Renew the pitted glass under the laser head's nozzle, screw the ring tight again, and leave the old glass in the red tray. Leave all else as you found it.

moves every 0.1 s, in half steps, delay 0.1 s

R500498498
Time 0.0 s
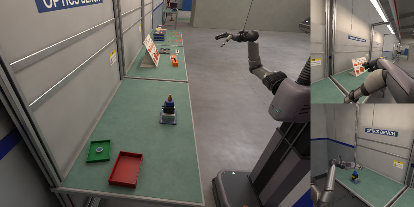C533 R616571550419558507482464592080t513490603i518589604m503590605r489590602e695617544

B503502500
B511506500
B523512500
B534518500
B544522500
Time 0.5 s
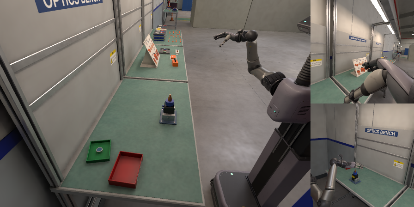C533 R611571547419558506482464592080t513490603i518589604m503590605r489590602e690617542

B550526500
B555528500
R500500498 B557530500
B556529500
B553528500
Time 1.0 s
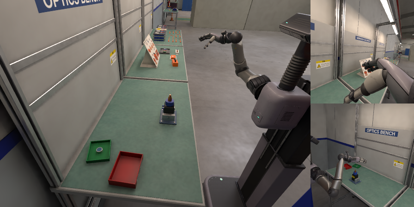C533 R580571534419558506482464592080t513490603i518589604m503590605r489590602e662617530

B548525500
B541521500
B532516500
B521511500
B510505500
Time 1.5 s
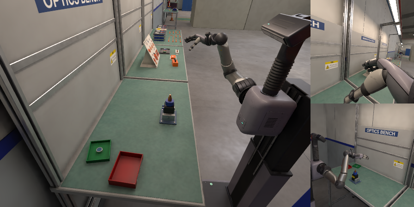C533 R556572523419559507482464592080t513490603i518589604m503590605r489590602e638617518

hold
hold
hold
hold
hold
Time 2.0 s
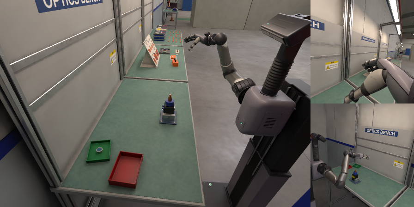C533 R557571523419558506482464592080t513490603i518589604m503590605r489590602e635617517

hold
hold
hold
hold
Ri501500500r500487501
Ri502500500m501500500r500463494
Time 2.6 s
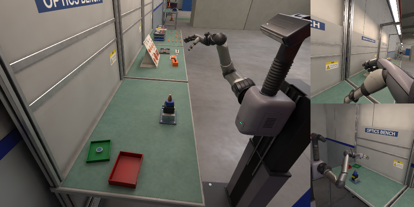C533 R556571523419558507482464592080t513490603i518589604m503590605r489590602e635617517

Rm502500500r502448471
Rr502459456
Rr502483464
Rr501496483
Rr500499494
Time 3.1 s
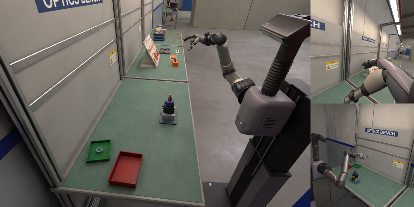C533 R556571523419558507482464592080t513490603i520589604m505590605r491534563e635617517

R499500496t500502501i500496501m500498500r500500496
R494508487497502496500t500505501i500492501m500495500
R486520476493502493500
R472538454485508482500t500506501m500495500
R459558436476514474500t500503501m500499500
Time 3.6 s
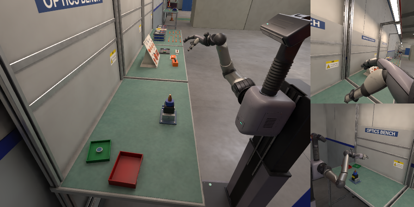C533 R555573521420560506482466592077t513494604i520582605m505586605r491534556e635616517

R451568423468526465500t500510502i500496501m500496501r500500498
R451572421463538461500t500501500i500499500m500499500r500500499
R459560432466542465500t500508501i500496501m500495500r500500499
R467544448476538474500t500515501i500493501m500492500r500500498e452406481
R478532463481536481500t500497499i500502500m500499500r500500501e474410478
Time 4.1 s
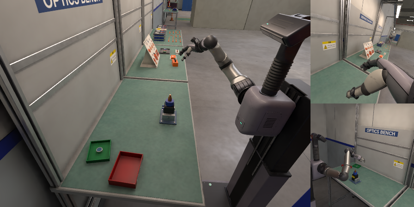C533 R547587506438578505497491600067t513500606i520579606m505581605r491534555e623600517

R485524472483536484500e483410472
R485530468483546482500e473400460
R477536459481558481500i500502499e455394444
R472540454479570481500e438394429
R470540454479574483500e427410423
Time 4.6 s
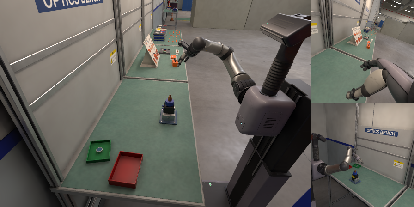C533 R542595499453588510529504596069t513498605i520580606m505580606r491534556e616578510

R473536458481576485500e424428419
R476534461484578486500e425448421
R478532463484578488500e427464423
R480530465484580490500e430476428
R480530465485580492500e435488433
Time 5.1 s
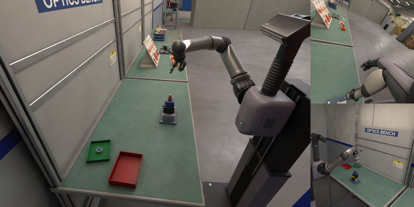C533 R537604490473594520578509562070t513498605i520580605m505580605r491534556e600562492

R481528467485580492500e438496439
R481530469485578494500e443506444
R481528471485578494500e448512454
R483528470485580496500e454520467
R483528470484580499500
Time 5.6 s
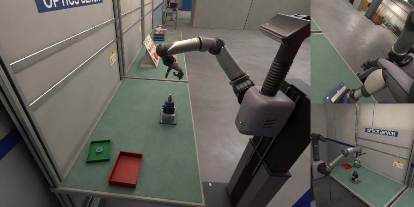C533 R533611483492598519600508504070t513498605i520580605m505580605r491534556e586562478

R485530470484580501500
R485530472484580501500e486534529
R485530472486582502500e499536547
R485532470486582504500e512538561
R485534470486580504500e523534565
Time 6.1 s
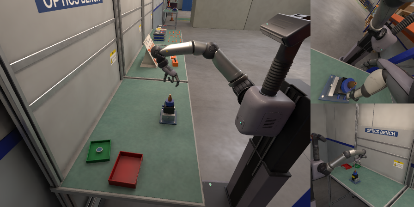C533 R530618477501600509583504444070t513498605i520580605m505580605r491534556e581569480

R487534470489574506500e530530564
R490528475491562506500e531526556
R493522483495546505500e528524546
R496514488496528503500e519520531
R499508494e509516519
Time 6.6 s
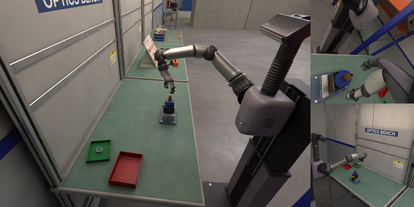C533 R527625472501600501544501410070t513498605i520580605m505580605r491534556e586575493

hold
hold
R502500498500500500500
hold
hold
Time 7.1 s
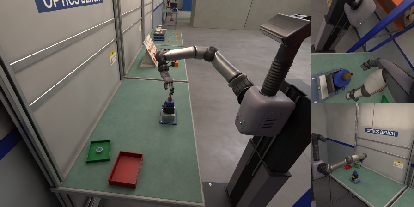C533 R526627471500600500538500408070t513498605i520580605m505580605r491534556e587577495

R502498498
hold
R501496496
R503496495
R503496495
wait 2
R510510496t500501500i500499500m500499500e508512515
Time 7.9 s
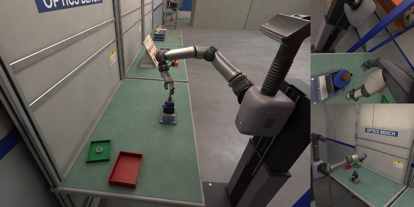C533 R527626471500600500538500408070t513498605i520580605m505580605r491534556e588577495

R519526495t500503501i500498501e516522526
R523548494t500509501i500495501m500496500r500500498e518536536
R519562495t500503500i500498500m500499500r500499500e513538530
R512570496t500511500i500495500m500495500r500500499
R506568497t500500499i500498499m500495500r500500501
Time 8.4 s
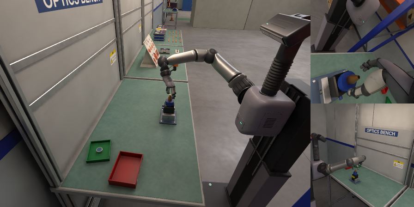C533 R530635470500600500538500408061t513503605i520577606m505578605r491534555e590582500

R504556497t500501500i500497500
R502540498t500500499i500497500m500495500
R502520498t500502500i500495500m500495500
Rt500503500m500495500
Rt500504500i500496500m500495500
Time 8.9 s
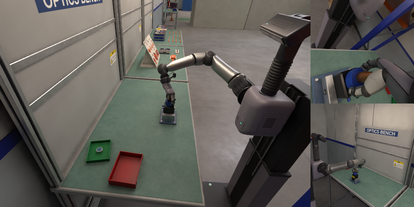C533 R530645470500600500538500408051t513507605i520571606m505570606r491534556e589586502

Rt500499500i500495500m500500499
hold
Rt500508500m500495499r500500499
R500498500500494500500t501522497i499492499m500489498r500500498
R500498500500486500500t502532493i499486498m500484497r500500497
R500498498500472500500t502531493i499485497m500484496
R502498498500460500500t501532492i499482497m500482496r500500498
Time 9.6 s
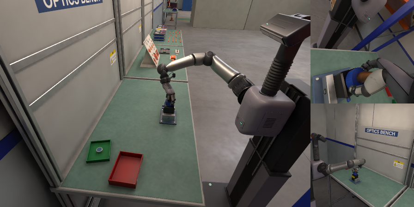C533 R530645470500600500543500410045t515510605i520568606m505568605r491534553e589586501

R502498498500446500500t498531492m500482495r500500498
R502498500500432500500r500500498
R502498500500414500500t494532492r500500498
R502498500500400500500
R502500500500388500500t493532492r500501498
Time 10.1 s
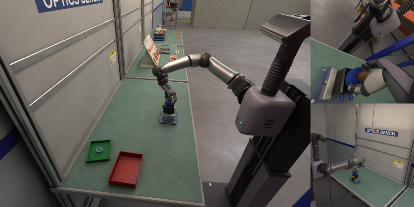C533 R530645470500600500580500440045t517510605i520567606m504567605r491534550e581587495

R502500498500380500500
R501500496500376502500e477478459
R501498494500374502500t500525495i499488498m501487497r500500499e489454455
R501498494500374500500t500509499i499496499m500495499e501436453
R501498494502374500500t501500500i500501500m499501500r500500501
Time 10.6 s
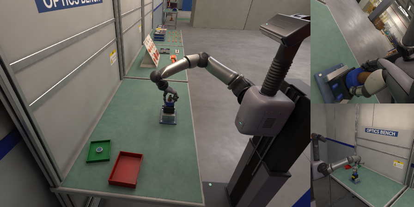C533 R530645471500600500596500528045t512509605i521566606m505568605r491535548e575583485

R503500495502376500500t500499500i499502500m499501500r500500501
R503500495500376500500t499500500
R502498498498374500500t499508500i499497500m501498500r500499506
R500498498498374500500t501517498i499491499m501494499r500499505
R502498498500374500500t501527495i499486498m501489497r500500501
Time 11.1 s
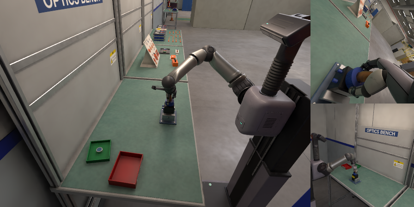C533 R530645470500600500532500595048t513508605i520569606m504569605r492534552e580573484

R504498497500376502500t502532492i499484497m500486496
R504498497500376502500t501528494i499486498m500488497
R504498497500376500500t500523496i499488499m500490498r500500498
R502498498500376500500t500519497i499491499m500492499r500500498e590544583
R502498498500376500500t499514498i499493499m500494499r500500498
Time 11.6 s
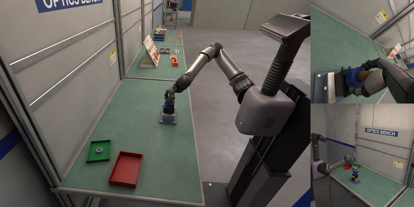C533 R530645470500600500441500581046t514510605i521568605m505568605r491534551e594572497

R502498500500376500500t499510499i499494499m500495499r500501498
R502498498500380500500t499507500i499496500m500497500r500500499
R502498498500398502500t500502500i500498500m500498500
R502498498500424502500t500499500i500500501m501500500r500499501
R502498498500456502500t500498500i500501500m500501500r500500501
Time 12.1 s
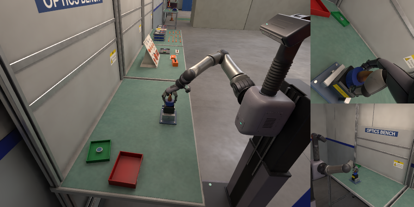C533 R530645470500600500400500506048t514509605i521570605m505570605r491534549e613587512

R502500498500480500500t500497500i500502500m500503500
Rt500496500i500504500m500504500
Rt499493500i500507500m500508500r500500503
R500498500t499495500i499505500m500505500r500499504
Rt499497500i499502500m500502500r500499504
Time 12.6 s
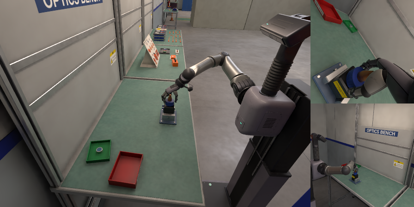C533 R531645470500600500400500492061t514503605i521576606m505577606r491534551e615591514

R500498498500504500500r500500503
R500500498500516500500t499500500
R499502496500534500500
R500502498500568498500e464458477
R499500496500600498500
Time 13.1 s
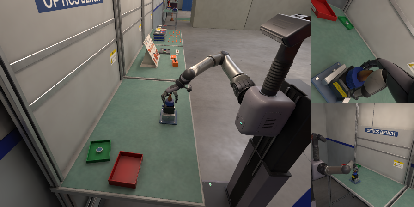C533 R530646470500600500400500505063t513501605i520577606m505577605r491534555e614589514

R499498496500622500500
R499498496502630502500
R500498498502630502500e404446420
R500498498500630502500
R500498498500630502500
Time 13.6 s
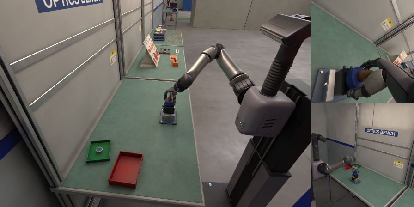C533 R530646470501600500444500583063t513501605i520577606m505577605r491534555e597574500

R500498498500630502500
R501498496502628500500
R501498496500628500500
R501498496500628500500
R502500498500628500500
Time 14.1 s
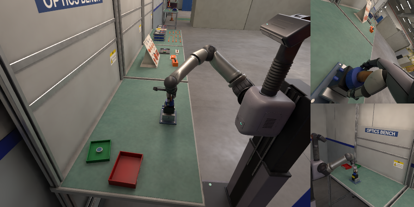C533 R530646470500600500540500592063t513501605i520577606m505577605r491534555e581573485

R502500498500628500500e467518473
R502498498500630500500
R502496498500630500500
R502498498500628500500
R502498500500628500500
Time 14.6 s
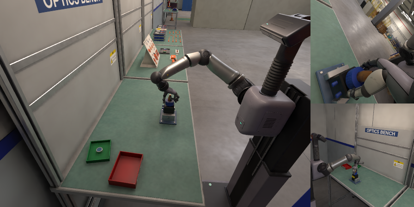C533 R530646470500600500599500516063t513501605i520577606m505577605r491534555e575578481

R502498498500628500500
R502498498500630500500e541522566
R502498498500630500500e561538590
R504498497500630498500e576544597
R504496499500630500500
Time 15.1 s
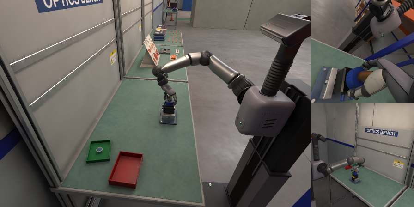C533 R530646470499600500568501426063t513501605i520577606m505577605r491534555e581583493

R502496498500628500500
R501496496500628500500
R501498496498630500500
R502498498498626500500t500503500i500498500m500496500
R501498496496606501500t500510500i500490500m500490500
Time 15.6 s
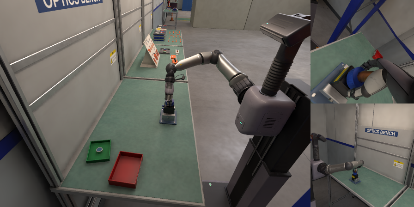C533 R530646470500600501475501403063t513501605i520577606m505577605r491534555e601586509

R499496496498578500500t500507500i500498500m500497499
R499498496498544500500t500501500m501498500
R500498498500514500500t500503500i500502500m501501500
R500500498500486500500i500502499
R500498498500464500500i500502500
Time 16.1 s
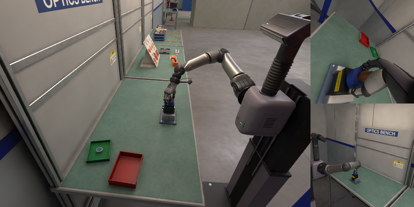C533 R530646470500600500437500423052t513508605i520574606m506572605r491534555e612584511

R500500498502430500500t500504500i500499500m500497500
R500500498502400500500t500516498i499492500m499491498r500500498
R500500498500378500500t501527494i499486499m499485497
R499498496498372500500t501529492i499487499m500484496r500500498
R499498494498370500500t501530492i499485499m500481496r500500498
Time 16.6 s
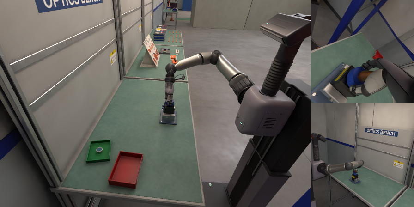C533 R530646471500600501496501400046t514512605i519571605m504571605r491534553e601586509

R501498494500370500500t501527493i499487499m500483497r500500498
R503498493500370500500t500524495i500489499m501485497r500500498
R503498495500370500500t499520496i500493499m501489498r500500498
R503498495500370500500t499516498i500496500m501491499r500500498
R503498495502370500500t498512499i499498500m500494499r500501498
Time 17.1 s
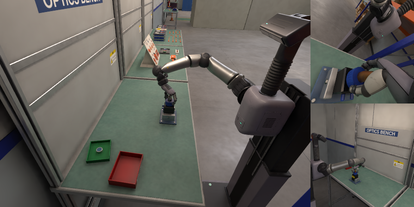C533 R530646470499600499582500442046t514510605i520569605m505569605r491534550e581587496

R503498495502370500500t498510499i499500500m500495499r500501498
R501498496502370500500t498510499r500501498e480462449
R502498498502370500500t499514498i500498500m501495499e494442448
R504498501502370502500t499519497i500494500m500492499r500501499e510434460
R504498501502370502500t499520497i500492500m500490499
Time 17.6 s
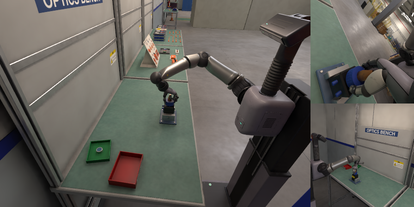C533 R530646470500600499593500537047t513510604i520571605m505570605r491535548e574582484

R502498502502370502500
R502498502500370500500t500518497
R502498502500372500500t501517497i499494499m500491498
R502498500500372500500t501516498i499495500m501492499
R500498500500372500500t501516498
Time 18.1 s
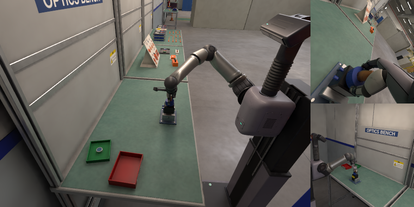C533 R530646470500600500520500598046t512510604i520570605m505569605r491536547e581572485

R500498500500372500500t501515498i500496500m501493499
R500498498500372500500
R500498498500370500500e591546591
R500498498500370500500t501516498
R500498498500370500500
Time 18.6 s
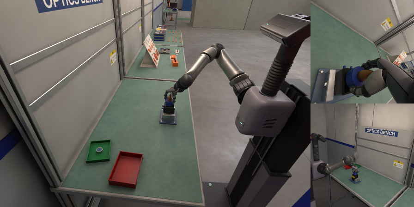C533 R530646470501600500429500570046t512510604i520570606m506569605r491536547e597574500

R499498496500376500500t500512499i499496500m500494499
R499498496500396502500t500504500i500499500m500498500
R499498496500422502500t500499500i500501500m500501500
R499498496500454500500t500497500i500502500m500502500
R499500496500478500500t500496500i500503500m500503500
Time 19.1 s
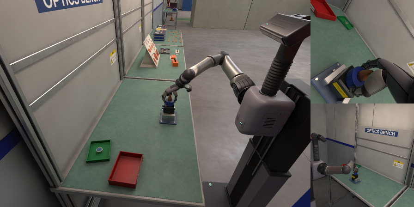C533 R530646470500600500400500498049t513509605i520572606m505571606r491536547e614589514

Rt500496500i500504500m500503500
Rt500494500i500504500m500505500r500499504
Rr500498505
Rr500498506
R502498498r500499504
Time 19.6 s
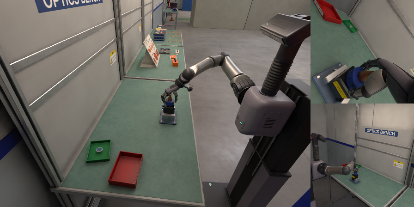C533 R530646470500600500400500492061t512502605i520576606m505577606r492534551e615591514

R502498498500508500500r500500503
R502498498500524500500r500500502
R500498498502552498500
R500500498502586498500e451444469
R499500496502612500500
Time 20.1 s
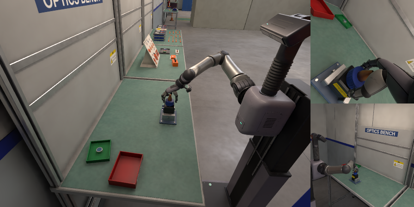C533 R530646470501600500401501512062t512502605i520577606m505577606r492534555e614589513

R499498496500626502500
R499498496500630502500
R500498498500630502500
R500498498500630502500
R500498498502630502500
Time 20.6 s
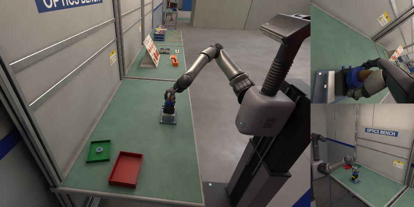C533 R530646470500600500453501588062t512502605i520577606m505577606r492534555e595574499

R499498496502630500500
R501498496500628500500
R501498496500628500500
R502500498500628500500
R502500498500630500500e465520469
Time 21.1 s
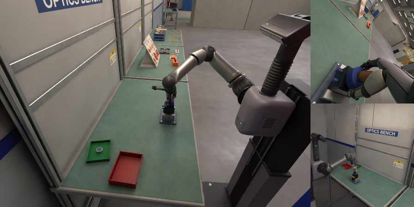C533 R530646470500600500549500587062t512502605i520577606m505577606r492534555e580573484

R502498498500630500500
R502496498500628500500
R502498498500628500500
R502498500500628500500
R502498500500628500500
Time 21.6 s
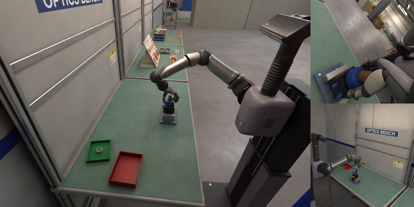C533 R530646470500600500600500507062t512502605i520577606m505577606r492534555e574579481

R502498498500628500500e533516555
R502498498500630500500e551530579
R504498497500630498500e568544595
R504498497500630498500
R502496498500630500500e593522578
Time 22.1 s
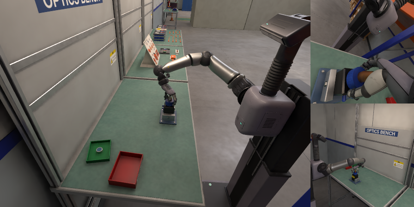C533 R530646470500600500560500420062t512502605i520577606m505577606r492534555e583584495

R501496496500630500500
R503496495500630500500
R502498498498628500500
R502498498498616500500t500508500i500493500m500492500
R499498496498592500500t500503500i500499500m500498500
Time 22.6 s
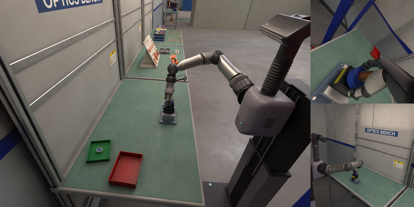C533 R530646470500600501466501406062t512502605i520576606m505577606r492534555e604587510

R499496494498560500500t501513500i500495500m500494499r500500498
R499498496t500504500m500500499r500500501
R500498498500500500500t500503500m500501500r500500501
R500500498500476500500t500498500i500496500r500500501
R500500498502448500500t500502500i500499500m500498500
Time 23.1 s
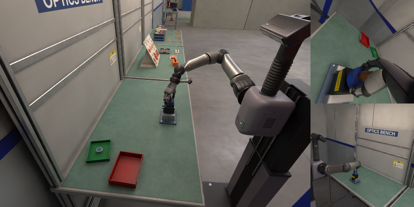C533 R530646470500600500438500422051t513508605i520571606m505573605r492534556e612586512

R500500498502414500500t501515498i500494499m500491499r500500498
R500500500500388500500t502527495i499488499m500486498
R500498498498374500500t502530493i499484498m500485497r500500497
R499498496498370500500t500526494i499486498m500487497
R499498496498370500500t500524495i499485498m500485497r500500498
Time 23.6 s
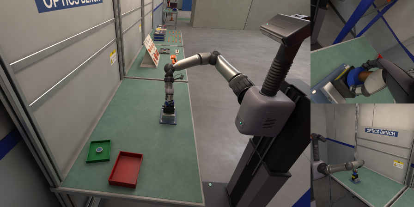C533 R530646471500600501506501400045t514512605i520570605m505571605r492534553e599587508

R501498494500370500500t500521496i499488499m500488498r500500498
R501498496500370500500t499517497i499491499m500490498r500500498
R501498496500370500500t499513498i499494499m500493499r500500498
R501498496500370500500t498511499i499495500m500495500r500500498
R501498496502370500500t498509499i499496500m500496500r500501498
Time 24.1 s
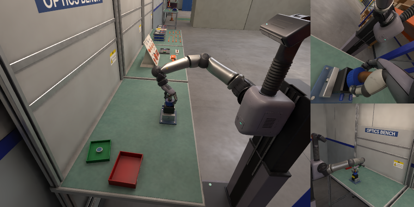C533 R530646470500600499587500450046t514510605i520568605m505569605r492534550e580587494

R501498496502370500500r500501498e474474453
R501498494502370500500t498513499i499495500m500495499e488446447
R501498496502370502500t497515499i499494500r500501499e500432451
R504498497502370502500t497515498i499493499m500494499r500501499
R504498499502370502500t497515498i499492499m500493499
